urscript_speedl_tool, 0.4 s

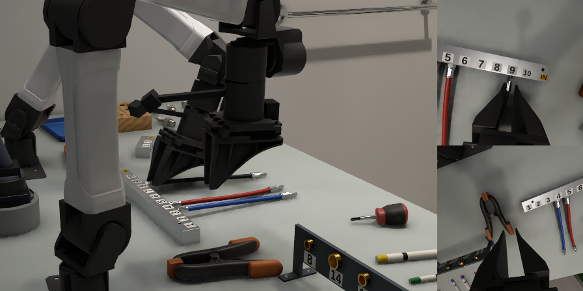R -3 359 984, -2 100 -1, -30 0 95, 21. L -108 453 1242, -32 93 -19, -48 2 88, 19. Camera 1278, 1 30 95, 100 -2 0

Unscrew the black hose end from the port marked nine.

speedl(in_tool([0.000, 0.000, 0.000, 0.00, 0.00, 0.00]), a=5) # right
rq_move(184) # right
speedl(in_tool([0.001, 0.001, 0.005, 0.93, 0.02, 0.37]), a=5) # left
rq_move(190) # left
